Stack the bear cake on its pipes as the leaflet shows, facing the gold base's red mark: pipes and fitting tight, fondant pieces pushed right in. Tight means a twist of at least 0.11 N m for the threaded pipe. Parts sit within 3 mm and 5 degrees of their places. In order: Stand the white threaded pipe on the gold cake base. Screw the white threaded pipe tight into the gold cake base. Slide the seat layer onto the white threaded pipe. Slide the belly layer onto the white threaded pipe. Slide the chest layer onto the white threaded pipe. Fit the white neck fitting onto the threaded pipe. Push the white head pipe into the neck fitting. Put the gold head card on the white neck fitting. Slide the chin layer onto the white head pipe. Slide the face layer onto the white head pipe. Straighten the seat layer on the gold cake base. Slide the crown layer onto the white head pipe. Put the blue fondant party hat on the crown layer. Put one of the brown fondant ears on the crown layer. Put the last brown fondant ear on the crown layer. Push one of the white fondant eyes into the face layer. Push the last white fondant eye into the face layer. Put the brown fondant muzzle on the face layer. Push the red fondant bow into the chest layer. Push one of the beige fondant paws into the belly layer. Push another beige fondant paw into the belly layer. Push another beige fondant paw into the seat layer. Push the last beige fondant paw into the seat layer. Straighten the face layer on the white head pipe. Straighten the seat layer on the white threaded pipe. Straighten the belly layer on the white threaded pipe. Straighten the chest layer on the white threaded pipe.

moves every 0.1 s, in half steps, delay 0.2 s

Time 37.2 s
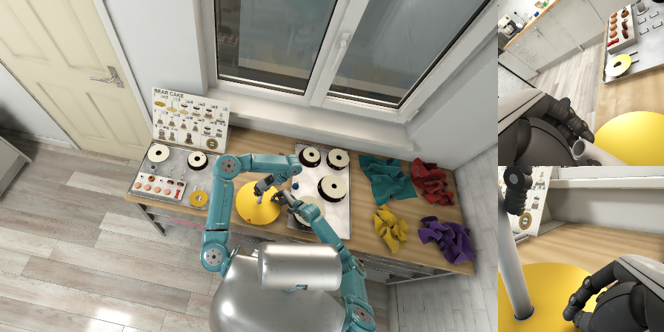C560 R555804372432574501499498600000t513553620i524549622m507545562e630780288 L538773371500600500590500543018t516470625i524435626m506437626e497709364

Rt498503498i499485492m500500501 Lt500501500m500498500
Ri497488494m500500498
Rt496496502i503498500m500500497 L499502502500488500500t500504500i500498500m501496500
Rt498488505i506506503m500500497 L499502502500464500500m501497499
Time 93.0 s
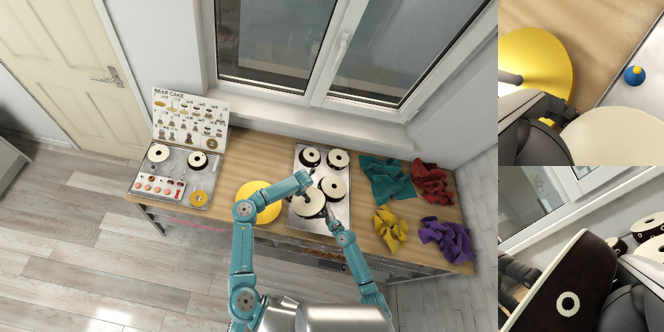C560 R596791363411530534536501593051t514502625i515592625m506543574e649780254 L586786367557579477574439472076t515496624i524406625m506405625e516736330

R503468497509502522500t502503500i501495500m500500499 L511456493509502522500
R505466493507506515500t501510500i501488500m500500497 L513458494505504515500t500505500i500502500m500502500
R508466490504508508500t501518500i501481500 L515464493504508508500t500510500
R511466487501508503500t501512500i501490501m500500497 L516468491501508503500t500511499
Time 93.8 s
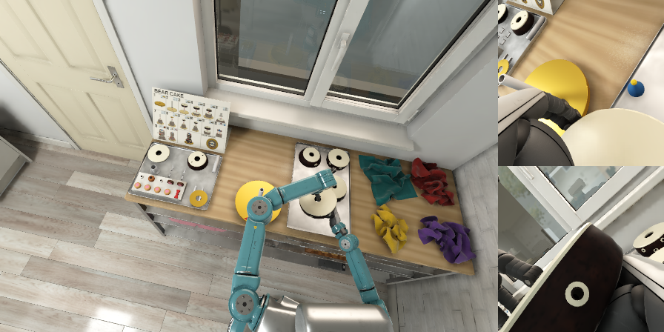C560 R599776360410508543543500590031t514516625i515579626m506543570e650784249 L591769364538591482582458460076t515499624i524408625m506408625e529724329

R552440455500534500500t502494500i501505500m500501498e449540452 L562440469499534502500t500499500e552448478
R558444451502538501500i501504500m500501500e465530456 L570444464499536502500
R561458449502538501500t501496500m500500502e473526456 L573458462502536501500
R557470453502536501500m500500503e481522459 L570470464502536501500i499502500
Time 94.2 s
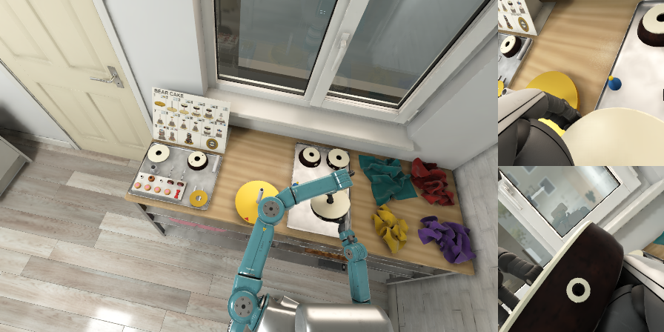C560 R611763351423508564564500577044t514507625i515587626m506544567e640794237 L604756357531591473570459441075t515498624i524408625m506408625e542713325

R543484462499528502500i500502500e490514469 L554486473500528500500
R528494476499520502500m500500502e499508478 L536496481500518500500
R512500490 L516500491
Rt502503500i501497500
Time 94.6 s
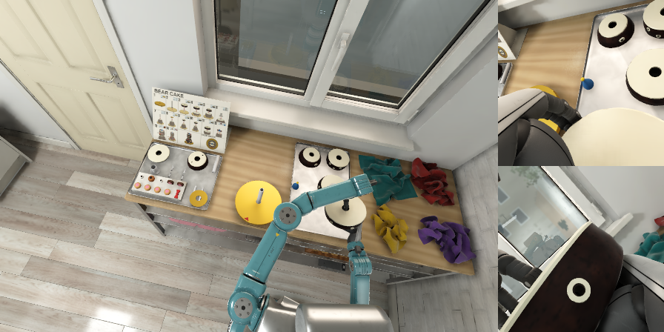C560 R621759344438506578578500562047t514505625i514589626m506544569e637797231 L615752351525591468557460428074t515498624i523409625m506409625e551711320

Rt502508500i502492500m500500499
Rt502513500i502487500m500500497
Rt501507500i501493500 Li500502500
Rt502500500i501500500m500500497
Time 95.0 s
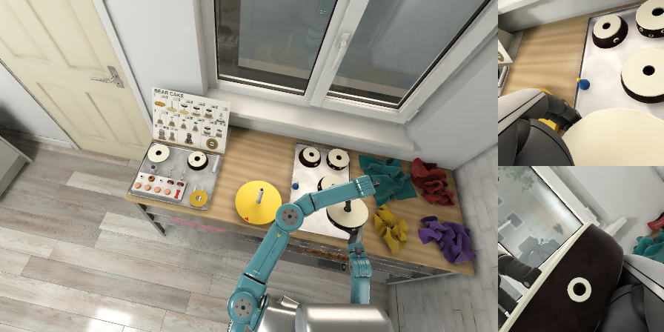C560 R622759343439506579580500561040t514509625i515584626m506544570e638797229 L617752351524592468556460427074t515498624i523409625m506409625e553710319

R496498499t501495500i500505500m500500497 Li501502500
Rt501494500i500506500
Rt501494500i500506500m500500499
Ri501505500m500500502 Li500501500
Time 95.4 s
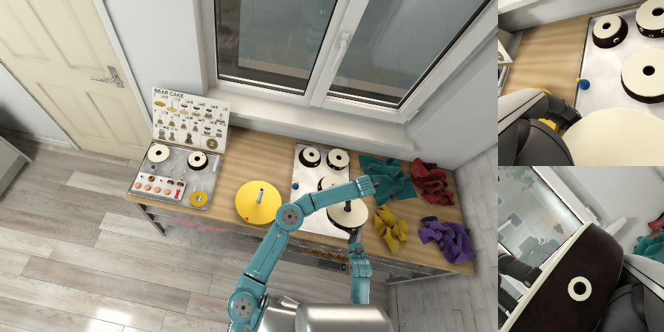C560 R622759343439506579579500561039t514510625i515583626m506544565e638797229 L617752351524591468556460427074t515498624i524409625m506409625e553710319

Rt502496500m500500503
Ri501503500m500500503
Rt502497500m500500503 B500503500
Rt501498500m500500503 Li499501500 B500510500
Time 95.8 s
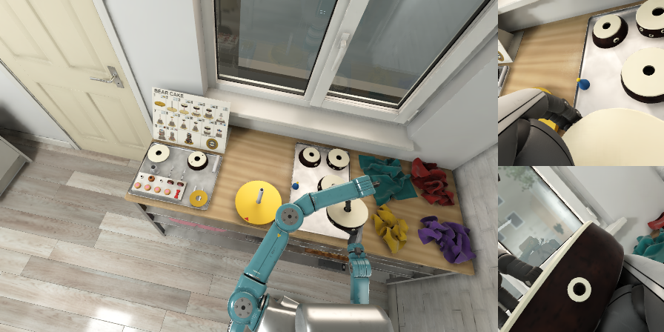C560 R622759343439506579579500561046t514506625i515588626m506544568e638797229 L617752351524591468556460427074t515498624i524409625m506409625e553710319

B499520500
Rm500500502 B497530500
B496539500
B496547500
